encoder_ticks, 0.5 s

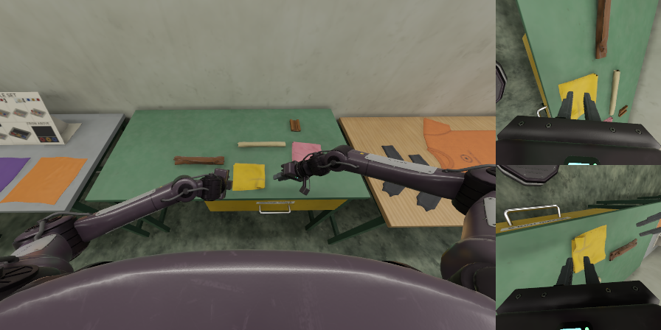R joints 65 55 -98 95 -32 4 125, 491 -138 992, 20 55 -81, -3 83 56, 20. L joints 28 44 -65 111 -24 -59 -5, 473 94 1001, 57 -11 -82, 80 -16 58, 20. Torso joints 944. Base. Head 0 56. Camera 127 0 1642, 56 0 -83, 0 -100 0
2783,2669,929,3130,1683,2094,3474,20,2367,2554,1303,3314,1775,1381,1995,20,944,0,0,2048,2047,2686

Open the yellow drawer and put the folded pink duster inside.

2783,2666,929,3120,1682,2101,3472,20,2367,2542,1313,3303,1754,1377,2001,20,944,44,-47,2050,2047,2686
